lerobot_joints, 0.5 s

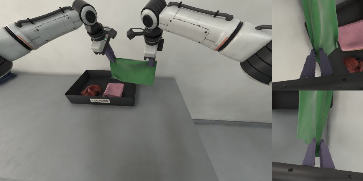R joints 104 7 -86 66 71 -89 -22, 642 -30 273, 51 -8 -86, 85 -14 51, 11. L joints 102 34 -85 72 81 -77 -60, 681 204 272, 51 -9 -86, -84 14 -52, 12. Torso joints 337. Base. Head 6 43. Camera 153 9 512, 73 7 -68, 10 -100 0
{"right_j1.pos": 103.6, "right_j2.pos": 6.6, "right_j3.pos": -85.8, "right_j4.pos": 66.1, "right_j5.pos": 71.3, "right_j6.pos": -89.2, "right_j7.pos": -22.2, "right_grip.pos": 8, "left_j1.pos": 102.2, "left_j2.pos": 33.6, "left_j3.pos": -85.5, "left_j4.pos": 72.1, "left_j5.pos": 81.1, "left_j6.pos": -76.6, "left_j7.pos": -60.2, "left_grip.pos": 9, "t1.pos": 337.1, "forward.pos": 0.0, "left.pos": 0.0, "turn_left.pos": 0.0, "pan.pos": 5.7, "tilt.pos": 43.0}

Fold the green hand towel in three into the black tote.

{"right_j1.pos": 103.5, "right_j2.pos": 5.7, "right_j3.pos": -85.9, "right_j4.pos": 65.2, "right_j5.pos": 70.8, "right_j6.pos": -88.8, "right_j7.pos": -22.1, "right_grip.pos": 4, "left_j1.pos": 102.1, "left_j2.pos": 33.9, "left_j3.pos": -85.3, "left_j4.pos": 71.6, "left_j5.pos": 80.8, "left_j6.pos": -76.1, "left_j7.pos": -60.9, "left_grip.pos": 5, "t1.pos": 337.2, "forward.pos": 0.1, "left.pos": 0.0, "turn_left.pos": 0.0, "pan.pos": 5.8, "tilt.pos": 42.9}
